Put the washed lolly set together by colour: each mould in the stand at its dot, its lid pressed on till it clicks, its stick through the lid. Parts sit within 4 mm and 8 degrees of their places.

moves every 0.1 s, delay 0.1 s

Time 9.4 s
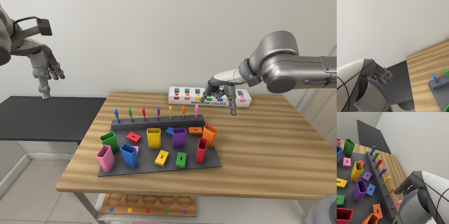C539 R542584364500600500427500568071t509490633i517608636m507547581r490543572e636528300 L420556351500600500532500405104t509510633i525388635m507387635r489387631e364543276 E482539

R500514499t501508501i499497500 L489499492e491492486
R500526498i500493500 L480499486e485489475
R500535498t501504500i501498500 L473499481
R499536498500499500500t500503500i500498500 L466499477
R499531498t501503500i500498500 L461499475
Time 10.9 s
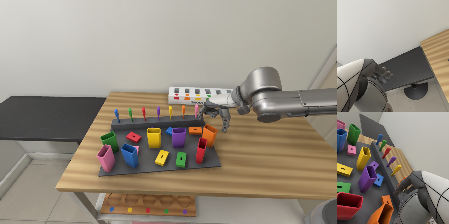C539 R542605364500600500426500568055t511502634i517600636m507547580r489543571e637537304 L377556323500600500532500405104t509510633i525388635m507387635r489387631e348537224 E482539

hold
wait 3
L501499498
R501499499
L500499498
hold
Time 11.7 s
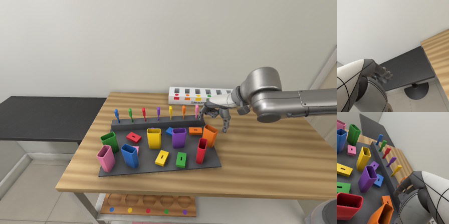C539 R542605364500600500426500568055t511502634i517600636m507547580r489543571e637537304 L377556323500600500532500405104t509510633i525388635m507387635r489387631e348536223 E482539

hold
hold
R500507500t501503500i500499500
R500516500501500499500t501506500i500495500
R500521499t502509500i500492500e499512506
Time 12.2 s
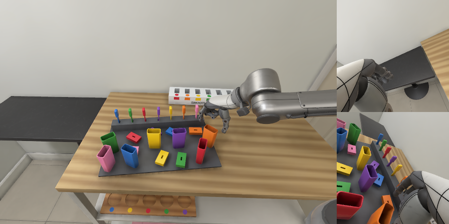C539 R542607364500600500426500568053t511503634i517599636m507547580r489543571e637538304 L377556323500600500532500405104t509510633i525388635m507387635r489387631e348536223 E482539

R500521499t502510500i500490499e497511507
R500516499t502511500i500490499
R500510499t502510500i500490500
R500504499t502509500i500490500
R500499499t501508500i499490500
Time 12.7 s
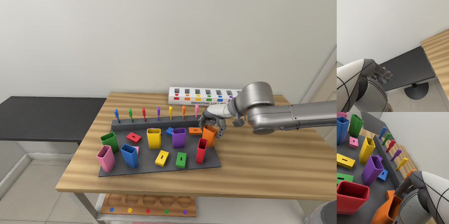C539 R542616364501600500426500568031t513518634i517584635m507547580r489543571e636543307 L377556323500600500532500405104t509510633i525388635m507387635r489387631e347536223 E482539

R500492499t499502500i500496500m500500499
R500482499t501513498i502486498m500500497r500501498
R500466499t501524494i503475494m500500496r500500497
R500453499t502527493i503473493r500500497
R499448504500502500500t502530493i503470492m500500497r500500497
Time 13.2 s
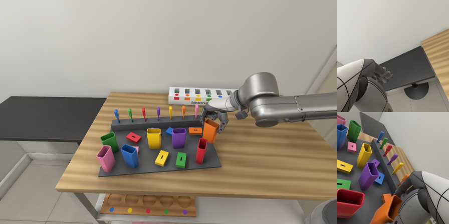C539 R542606364501600501426500568029t513519634i516582635m507547577r489544569e636539305 L377556323500600500532500405104t509510633i525388635m507387635r489387631e347536223 E482539

R498451512500504500500t502529493m500500497r500500497
R495460527500508500500t502529493m500500497r500500497
R493470540500512500500t502530492m500500497r500500497
R492481549500514500500t502530492m500500497r500501497
R492490552500515500500t502530493m500500497r500501497
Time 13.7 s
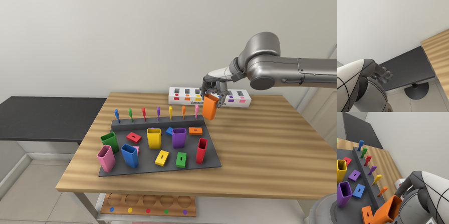C539 R539585378501600500436500577028t513519634i516581635m507547572r489544564e633534310 L377556323500600500532500405104t509510633i525388635m507387635r489387631e348537223 E482539

R491497552501516500500t502529493m500500497
R491501553501516500500t502529493m500501497r500501498e471519536
R491504553501516500500t502530492e467515535
R491506553502516499500t502530492r499502499
R492509552502516499500t502530492
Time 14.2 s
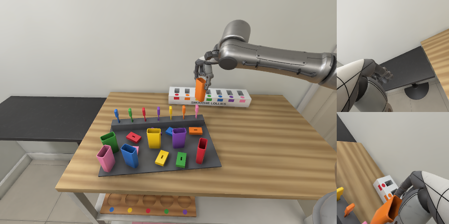C539 R534584406500600499461501592029t513519634i516581635m507548568r489546561e618543328 L377556323500600500532500405104t509510633i525388635m507387635r489387631e348536223 E482539

R492512552502516500500t502529493
R492514552502516500500t501529493
R492515552502516499500t501529493
R492516551502515499500t501529493
R492517548502514499500t501529493e450512521
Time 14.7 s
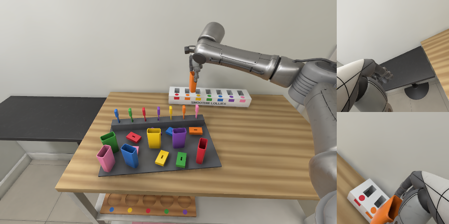C539 R530591434500600499488501599029t513519634i516581635m507548568r488547560e598551343 L377556323500600500532500405104t509510633i525388635m507387635r489387631e348536222 E482539

R494517540502512500500t501529493e454509518
R496516531502510500500t501529493
R498513520502507499500t501529493
R500510510t501529493
R501506504t501529493
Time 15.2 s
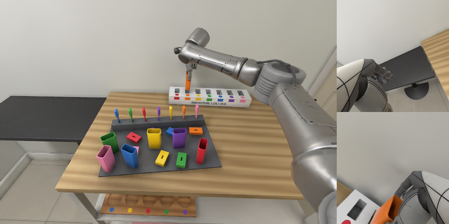C539 R527599451500600499506501600029t513519634i516581635m507548568r488547560e577555351 L377556322500600500532500405104t509510633i525388635m507387635r489387631e348536222 E482539

R502502501501501500500t501529493
R501500499t501529493
R500500498501500500500t501529493i504470492 L501499499
Rt500529493
Rt500529493
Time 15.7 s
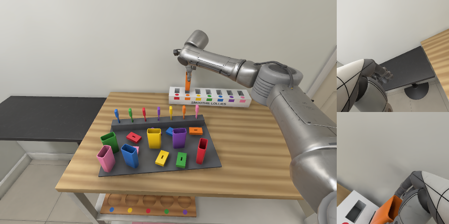C539 R527600451500600500506500600029t513519634i516581635m507548568r488547560e576556351 L377556322500600500532500405104t509510633i525388635m507387635r489387631e348536222 E482539

Rt501529493
R502502499t500529493
R503505499t500529493
R502507498t500529493
R501506498t500529493
R501507499t500529493
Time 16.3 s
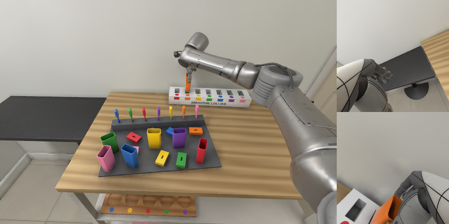C539 R527602451500600500506500600029t513519634i516581635m507548568r488547560e576558351 L377556322500600500532500405104t509510633i525388635m507387635r489387631e348536222 E482539

R501508499t500529493
Rt500529493
Rt500529493
Rt500529493
Rt500529493
R500501499t500529493
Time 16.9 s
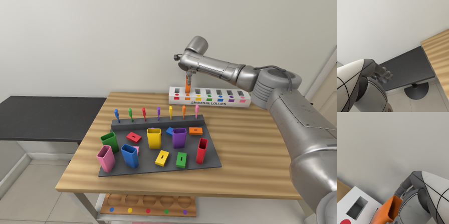C539 R527605451500600501506499600029t513519634i516581635m507548568r488547560e576559351 L377556322500600500532500405104t509510633i525388635m507387635r489387631e348536222 E482539

R501508499t500529493
R501515499t500529493
R501519499t500529493
R501519499t500529493
R501516498t500529493
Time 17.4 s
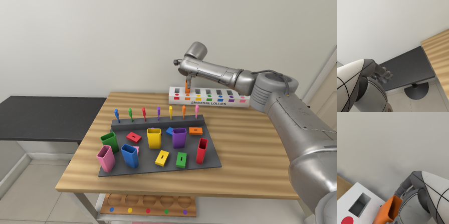C539 R527612451500600500506500600029t513519634i516581635m507548568r488547560e576562351 L377556322500600500532500405104t509510633i525388635m507387635r489387631e348536222 E482539

R500510498t500529493
Rt500529493
Rt500529493
R501501499t500529493
Rt500529493
Rt500522495i503477495
R501500499t500508499i501492499
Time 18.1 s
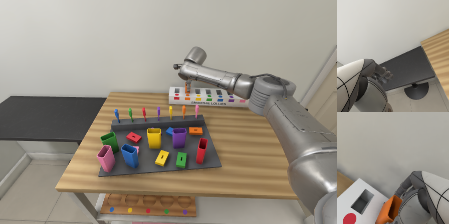C539 R527616451500600501506499600029t513519634i516581635m507548568r488547560e576565351 L377556322500600500532500405104t509510633i525388635m507387635r489387631e348536222 E482539

Rt500499500i499500500
R501499499i499501500
R501498499
Rt500499500i500501500
R501497499t500498500i501502500
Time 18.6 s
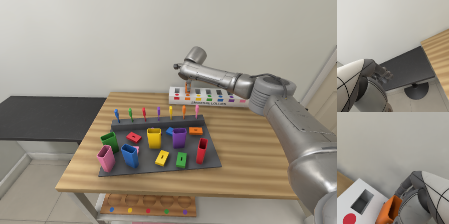C539 R527615451500600500506499600032t513517634i516584636m507548568r488547560e576565350 L377556322500600500532500405104t509510633i525388635m507387635r489387631e348536222 E482539

Rt499494500i501506500m500499503r500499503
R500496499t499492500i500509500m500499507r501497506
R500489499t499491500i500510500m500498508r501497507e496493502
R500481498500499500500t499491500i500510500m500500507r500498507e499489501
R501476493500496500500t499493500i500507500m500500505e506487500
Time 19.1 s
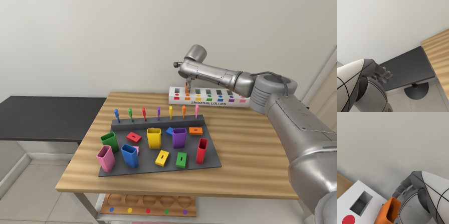C539 R527612451500600501506499600046t512508634i517594636m507546576r489544567e576564350 L377556322500600500532500405104t509510633i525388635m507387635r489387631e348536222 E482539

R502476487500491500500r500500503
R502479477500483500500m500500502
R502484468499476500500
R503489463499472500500
R502491462499471501500
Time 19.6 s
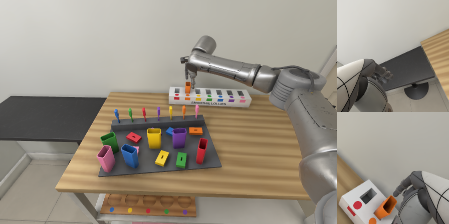C539 R528602441501600501478499598054t511502634i517600636m507547580r489543571e588558347 L377556322500600500532500405104t509510633i525388635m507387635r489387631e348536222 E482539

R502494461499470501500
R502495461499470501500
R502496460499470500500
R502496460499470500500
R502497461498469500500e516491490
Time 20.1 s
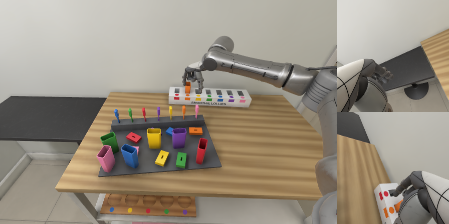C539 R528600420501600502431500572054t511502634i517600636m507547580r489543571e606554339 L377556323500600500532500405104t509510633i525388635m507387635r489387631e348536222 E482539

R502498461498469501500
R502499461498470501500
R502499461499470500500
R501499461499470500500
R501499461499470500500
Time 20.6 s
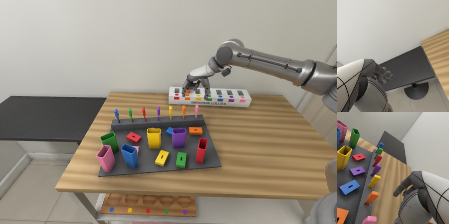C539 R529599400501600502403500525054t511502634i517600636m507547580r489543571e614551333 L377556323500600500532500405104t509510633i525388635m507387635r489387631e348536223 E482539

R501500461498470500500
R502501461498470500500
R502501461499470500500
R501501461499469500500e498502503
R501502461499470500500e497501503
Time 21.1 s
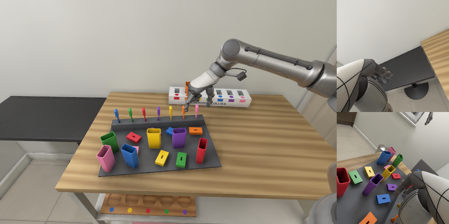C539 R530599380500600502404501471054t511502634i517600636m507547580r489543571e617552330 L377556323500600500532500405104t509510633i525388635m507387635r489387631e348536223 E482539

R501502461498470500500
R502503461498470499500
R502503461499470499500
R501505461499470500500
R501505462499471500500
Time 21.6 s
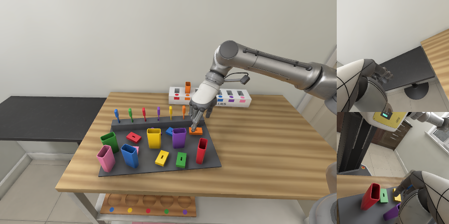C539 R531601360500600501434501425054t511502634i517600636m507547580r489543571e616553331 L377556323500600500532500405104t509510633i525388635m507387635r489387631e348536223 E482539

R501506467499474499500
R501506473499479499500e493504506
R501506481499486500500
R501505488499492500500
R501503494499496500500
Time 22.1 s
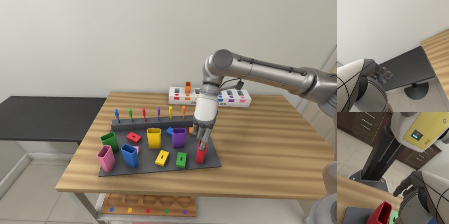C539 R532605346500600501466501406054t511502634i517600636m507547580r489543571e614555333 L377556323500600500532500405104t509510633i525388635m507387635r489387631e348536223 E482539

hold
hold
hold
R500508499t500502500i499498500
R500516499t501505500i500494500
R500521499t501508500i500491500
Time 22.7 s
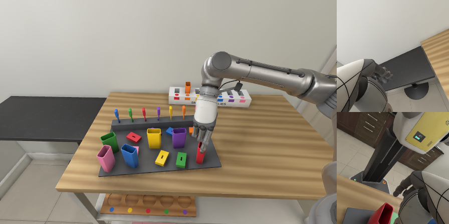C539 R532606345500600500468500405054t511503634i516599636m507547580r489543571e613556333 L377556323500600500532500405104t509510633i525388635m507387635r489387631e348536223 E482539

R500521500t502510500i500490500
R500516499t502510500i500490500
R501510499t502510500i500489500
Rt501509500i500489500
R500499499t501508500i500489500
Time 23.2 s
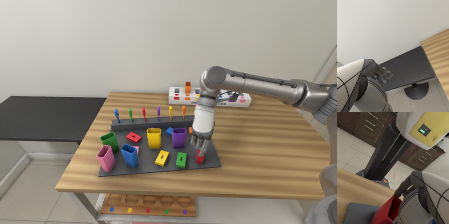C539 R532616345500600500468500405033t513516634i516584636m507547580r489543571e613562333 L377556323500600500532500405104t509510633i525388635m507387635r489387631e348536223 E482539

R500491500t500502500i501493499
R500482501500502500500t500513497i502484496m500500497r500500498
R499471508500508500500t501525494i503474492r500500497
R497463516500513500500t502529493i503474492m500500496r500500497
R496463524500519501500t503532493i504472492m500500497r500500497e500480501
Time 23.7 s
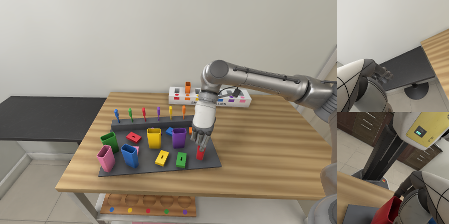C539 R531609347500600500464500407030t513516634i516579635m507547578r489544569e614558333 L377556323500600500532500405104t509510633i525388635m507387635r489387631e348536223 E482539

R495469530500523500500t503531493m500500497r500500497
R495475533500526500500t502531493i503472492m500500497r500500497
R494479534501527500500t503531493m500500497r500501497
R495482534501527500500t503531493m500500497r500501497
R495484534501527501500t503531493m500500497r500501497
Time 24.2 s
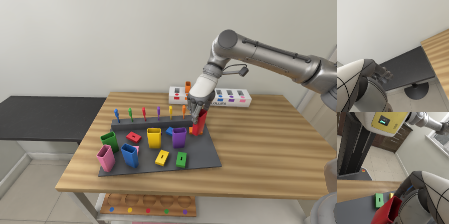C539 R528593363501600500428500430029t513517634i516579635m507547573r489544564e613550333 L377556323500600500532500405104t509510633i525388635m507387635r489387631e348536223 E482539

R495486535501528501500t503531493m500500497
R494488535501528500500t503531493m500501498r500501498
R494490535501528500500t503531493m500501498e495493504
R494491535501528500500t503531493m500501499r500502499
R494492534501528500500t503531493m500501499
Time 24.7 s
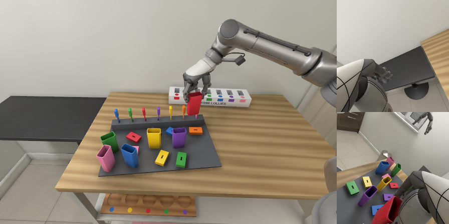C539 R525587382500600499403500474030t513517634i516579635m507548569r489545561e612547334 L377556323500600500532500405104t509510633i525388635m507387635r489387631e348536223 E482539

R494494534502528500500t503531493
R494494535502528500500t503531493
R494495535502528500500t503531493
R494496536502528500500t503531493
R493498535501528500500t503531493e484496510
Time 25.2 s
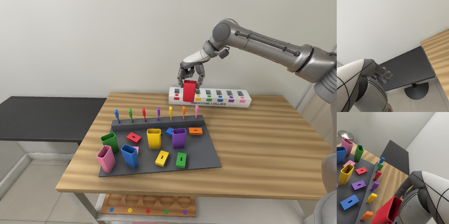C539 R521584401500600499403501525030t513517634i516579635m507549568r489547560e608546337 L377556323500600500532500405104t509510633i525388635m507387635r489387631e348536222 E482539

R493499535501528500500t503531493e483497510
R494499535502529500500t503531493
R493500535502529500500t503531493
R494502535502528500500t503531493
R494504535502528499500t503531493
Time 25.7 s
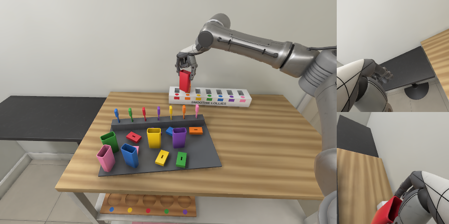C539 R518582421500600499429501571030t513517634i516579635m507549568r489547560e599544342 L377555323500600500532500405104t509510633i525388635m507387635r489387631e348536223 E482539

R493506535501528499500t503531493
R493509535501528500500t502531493
R494511535502528499500t502531493
R494515533502527499500t502531492
R494519531501525499500t502531492
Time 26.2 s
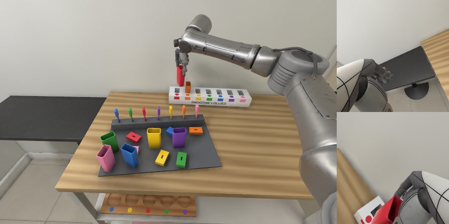C539 R515586440500600499473501596030t513517634i516579635m507549568r489547560e582547350 L377556322500600500532500405104t509510633i525388635m507387635r489387631e348536223 E482539

R495524525501520499500t502531493
R497526517501515499500t502529493
R499522508502508499500t502529493e480511503
R500516502502503499500t502530493e490508501
R501508499501501500500t502530493e494505501
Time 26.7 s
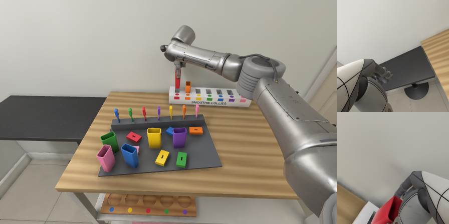C539 R512597452500600499505501600030t513517634i516579635m507549568r489547560e564552353 L377556322500600500532500405104t509510633i525388635m507387635r489387631e348536222 E482539

Rt502530493
Rt502530493
Rt502530493
R501500499t502530493
R501502500t502530493
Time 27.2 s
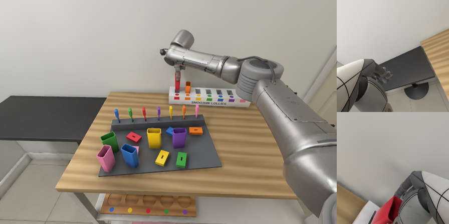C539 R512600452500600500506500600030t513517634i516579635m507549568r489547560e564553353 L377556322500600500532500405104t509510633i525388635m507387635r489387631e348536222 E482539

R501505500499501500500t502530493
R501506500t502530493
R501507500t502530493
R501508499t502530493
R501508498t502530493
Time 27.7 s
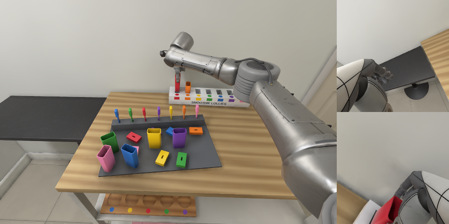C539 R512603453500600499507501600030t513517634i516579635m507549568r489547560e562555353 L377556322500600500532500405104t509510633i525388635m507387635r489387631e348536222 E482539

Rt502530493
Rt502530493
Rt502530493
Rt501530493
R501501499t501530493
R501508499t501530493
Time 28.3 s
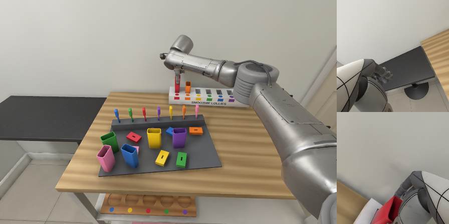C539 R512605453500600499507501600030t513517634i516579635m507549568r489547560e562556353 L377556322500600500532500405104t509510633i525388635m507387635r489387631e348536222 E482539

R501515499t501530493
R501519499t501530493
R501519499t501530493
R502516498t501530493
R501510498t501530493
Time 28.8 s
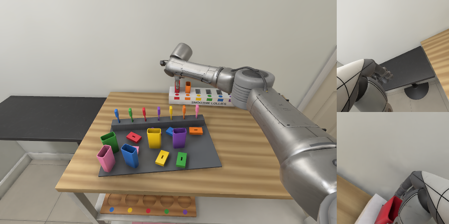C539 R512614453500600499507501600030t513517634i516579635m507549568r489547560e561561353 L377556322500600500532500405104t509510633i525388635m507387635r489387631e348536222 E482539

Rt501530493
Rt501530493
R501501499t501530493
Rt501530493
Rt501523496i503478495
R501500499t500508499i501492499
R501499499t500499500i500501500
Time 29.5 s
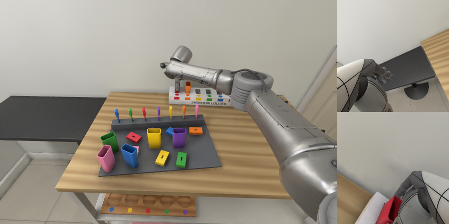C539 R512616453500600499507501600030t513517634i516579635m507549568r489547560e561562353 L377556322500600500532500405104t509510633i525388635m507387635r489387631e348536223 E482539

hold
R501498498i500501500
Rt500500499
R501497499t500498500i500502500
R501497499t499495500i500507500m500499504r500499503
R501496499t499493500i500511500m500499506r500497506
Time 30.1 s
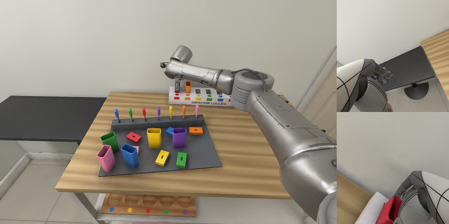C539 R512615453500600499507501600034t513514633i516582635m507549568r489547560e562562353 L377556322500600500532500405104t509510633i525388635m507387635r489387631e348536222 E482539

R501490498t499492500i500511500m500500506r500497507
R501483498t498491500i500510500m500500507r500498507
R500477494500498500500i500508500m500500506e503487501
R498475488500494500500m500499505r500500503e512486499
R495477476500488500500e524488498
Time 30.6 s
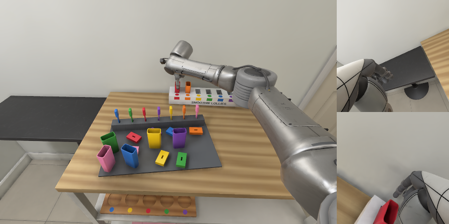C539 R512609452500600499506501600054t511503634i516598636m507548578r489543570e563558353 L377556322500600500532500405104t509510633i525388635m507387635r489387631e348536222 E482539

R491481465500483501500r500500501
R490487458500480501500
R489491456499478500500
R488494455499477500500
R487495455499477500500
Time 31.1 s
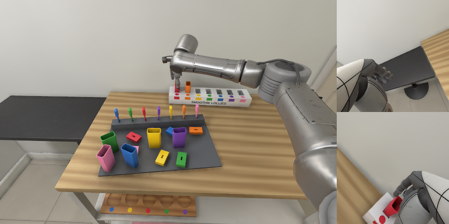C539 R507600435501600501476500597055t511502634i516600636m507547580r489543571e581554350 L377555322500600500532500405104t509510633i525388635m507387635r489387631e348536223 E482539

R488497455498477500500
R488497455498477501500e518495493
R488499454499477501500e517494493
R488500454499477500500
R488501454499477500500
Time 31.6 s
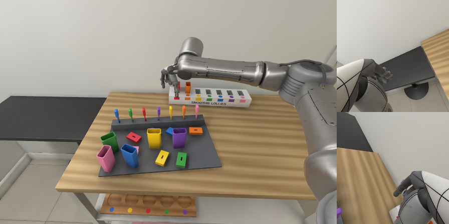C539 R500599411501600501439500579055t511502634i516600636m507547580r489543571e593552346 L377556323500600500532500405104t509510633i525388635m507387635r489387631e348536222 E482539

R488501455499477500500
R488501455499477501500
R488502455499477501500
R487503455499477500500
R488504455499477500500
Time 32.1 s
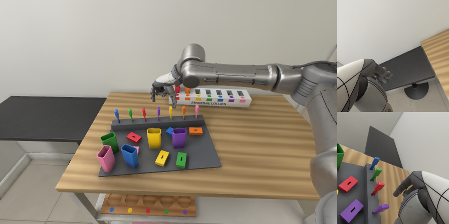C539 R494600388500600501412500547055t511502634i516600636m507547580r489543571e599551343 L377556323500600500532500405104t509510633i525388635m507387635r489387631e348536223 E482539

R488505456499477500500
R488506458499478500500
R490506463499482500500
R492506471499486500500
R495507480499490500500
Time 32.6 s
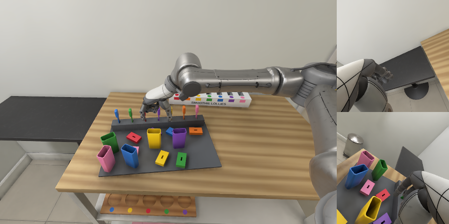C539 R488603366501600501401501510055t511502634i516600636m507547580r489543571e598552343 L377556323500600500532500405104t509510633i525388635m507387635r489387631e348536223 E482539

R497506489499494501500
R500503494499497501500
Re498497501
hold
R500499500
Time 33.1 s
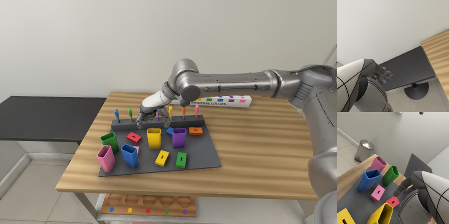C539 R486605360500600500400500500055t511502634i516600636m507547580r489543571e598553344 L377556323500600500532500405104t509510633i525388635m507387635r489387631e348536223 E482539

R500501500t500502500i500499500
R501508499t501505500i500496500
R502515499t501508500i500492500
R501519499t501510500i500490500
R501520499t502511500i500490500
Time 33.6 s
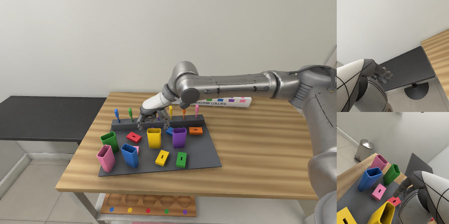C539 R486608360500600500400500500049t511506634i516596636m507547580r489543571e597554344 L377556323500600500532500405104t509510633i525388635m507387635r489387631e348536223 E482539

R501516499t502511500i500490500
R501511499t501510500i500489500
Rt501508500i500489500
Rt500501500i501495499
R501492500t500512498i502485497m500500498r500500498
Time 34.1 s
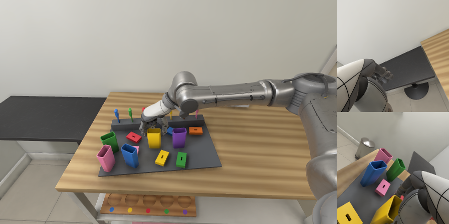C539 R486616360500600500400500500030t513518634i516583636m507547580r489543571e597559343 L377556323500600500532500405104t509510633i525388635m507387635r489387631e348536223 E482539

R501482500t501523495i503475494m500500496r500500497
R501467501500501500500t502528493i503474493r500500497
R503457503500503500500t502530493i503471492m500500497r500500497
R510454513500508500500t503530493i504471492m500500497r500500497
R516458524500513500500t502529493m500500497r500500497
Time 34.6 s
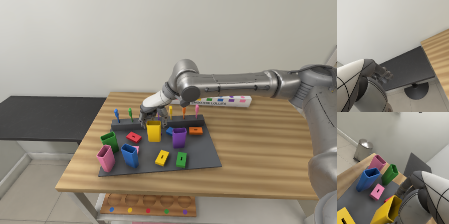C539 R487604361500600500400500502029t513519634i516581635m507547576r489543568e598552343 L377556323500600500532500405104t509510633i525388635m507387635r489387631e348536223 E482539

R522467532500517500500t502530493m500500497r500501497
R524475537500519500500t502529493m500500497r500501497e510483493
R526482539500520500500t503529493m500500497r500501497
R526485539500521500500t503529493m500500497r500501497
R526489539501522500500t503529493m500501497
